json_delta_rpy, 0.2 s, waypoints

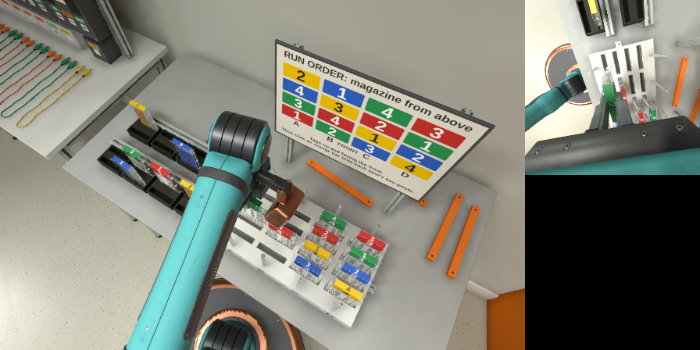R 353 94 271, 0 1 -100, 100 7 0, 13. Base. Camera 154 -116 905, 37 31 -88, 59 -81 -3

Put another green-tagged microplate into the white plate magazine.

{"arm": {"position": {"x": -18.3, "y": -71.4, "z": -78.9}, "rotation": {"roll": -0.8, "pitch": -0.2, "yaw": 0.1}, "grip": 0.00}}
